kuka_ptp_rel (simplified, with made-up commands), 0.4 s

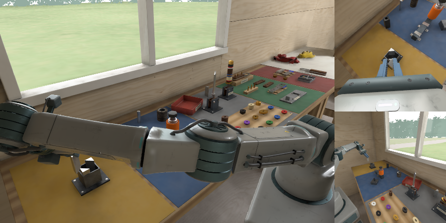R joints -65 74 -84 39 -144 -95 83, 609 378 1009, 31 -56 -77, -88 -48 0, 15. Torso joints 471. Base. Camera 127 644 1381, 48 -74 -46, -84 -53 -2

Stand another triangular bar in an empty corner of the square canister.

PTP_REL {A1 3.42, A2 0.81, A3 0.35, A4 0.24, A5 0.58, A6 2.94, A7 -2.11}
GRIP(0.2)
